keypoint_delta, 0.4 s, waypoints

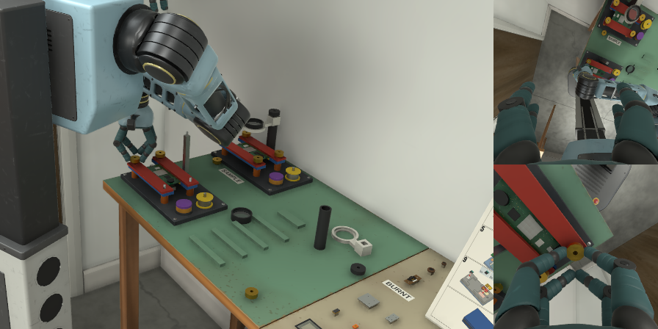R -224 691 1392, 0 100 0, -100 0 -2, 20, tips 19 -18 131, 19 18 131, -19 6 127, -19 -8 128. L -232 321 1450, 0 100 0, 86 0 -50, 112, tips 19 66 131, 19 -66 131, -19 -66 131, -19 66 131. Base. Camera 759, 4 45 89, 100 -8 0

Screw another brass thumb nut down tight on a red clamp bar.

R508501498484499488520499514t500508497i499486494m500497499r500503499 L500500500 B500500500
